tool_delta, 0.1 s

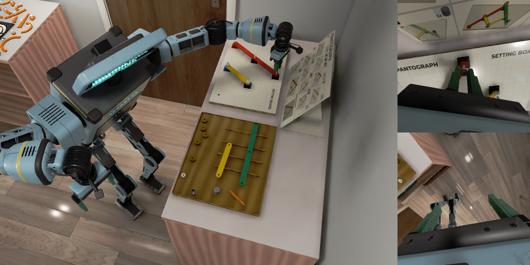R -374 1003 494, 0 100 0, -62 0 -78, 110. L 344 1153 1238, 0 100 0, -62 0 -79, 17. Base. Camera 1239, -3 80 59, 100 4 0

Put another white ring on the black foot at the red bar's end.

L500500502500500500494 B500500500
